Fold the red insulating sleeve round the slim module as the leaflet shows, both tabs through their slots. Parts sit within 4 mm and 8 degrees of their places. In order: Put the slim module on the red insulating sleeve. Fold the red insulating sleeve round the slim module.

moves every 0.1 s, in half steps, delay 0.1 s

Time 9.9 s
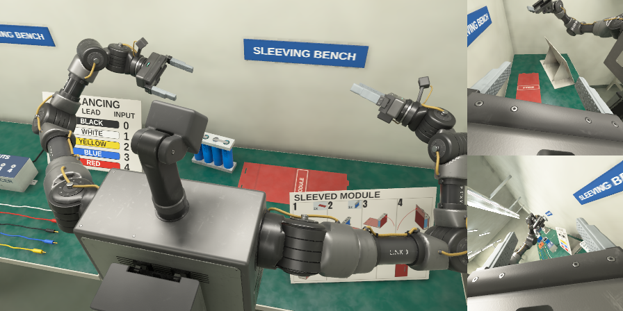C546 R566658467419479554537554576101e609706371 L449671496591524467462517409110e351686475

R460502531512464510500
R457506530511464508500
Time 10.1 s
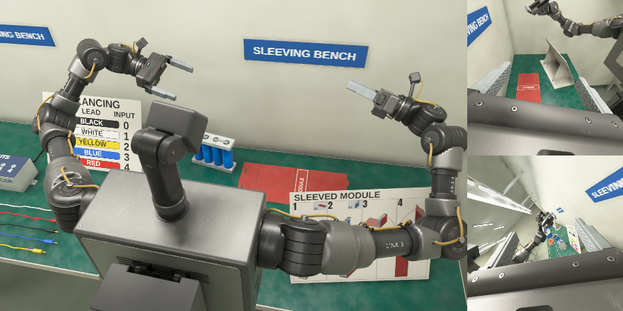C546 R562658470413474542524552582096e607707380 L449670496591524467462517409110e351686475

R453512532510466502500
R447520533512466496496
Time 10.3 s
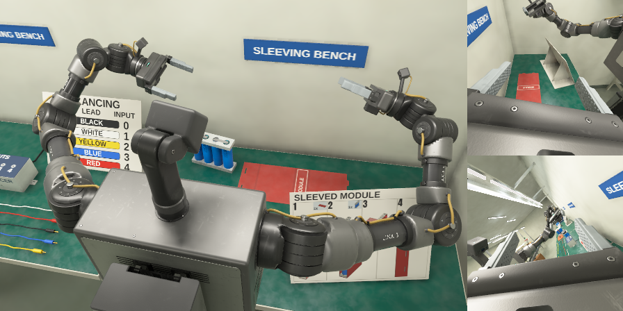C546 R558659474409470529512549586096e604707388 L449671496591524467462517409110e351686475

R444528535511466490500
R442534536511466486500
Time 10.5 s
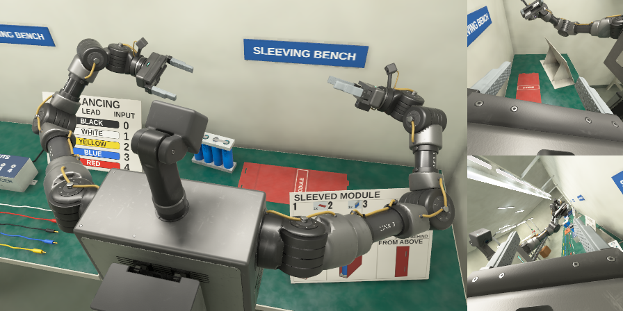C546 R552662477406470517501545589092e602703397 L449670496591524467462517409110e351686475

R438540537511470481500
R434548537511474477495
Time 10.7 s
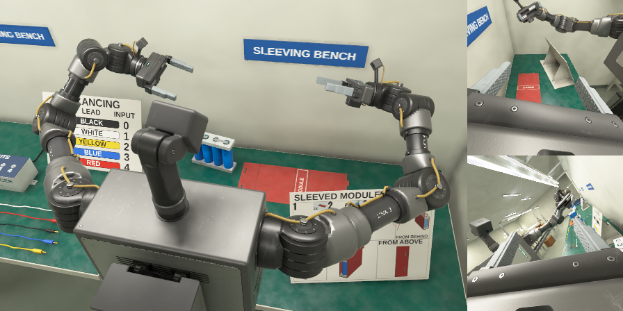C546 R546665481403475504493542591092e600696405 L449671496591524467462517409110e351686475

R427558538511478472500
R427564541509480469500
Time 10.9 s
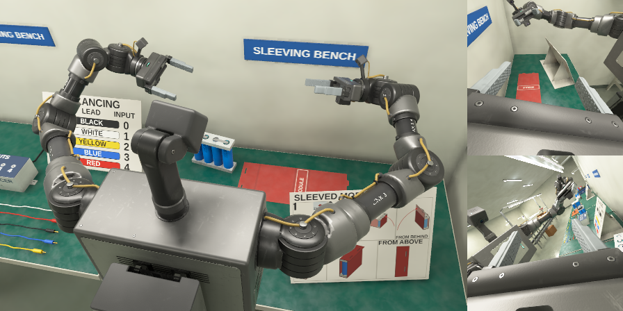C546 R540669484402481496489539591087e597687413 L449671496591524467462517409110e351686475

R427570541509486464500
R425572542509490464500
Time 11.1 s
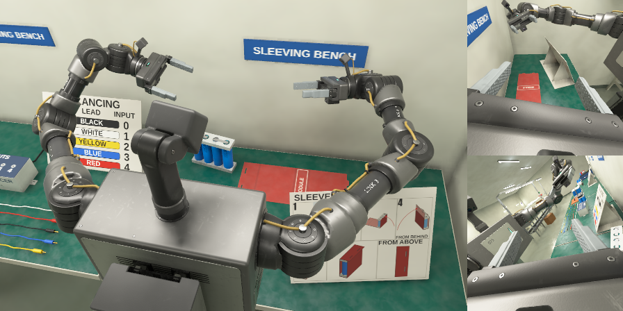C546 R531677489401495486485536592087e592679420 L449671496591524467462517409110e351686475

R422576541509496464500
R423578543509498464500
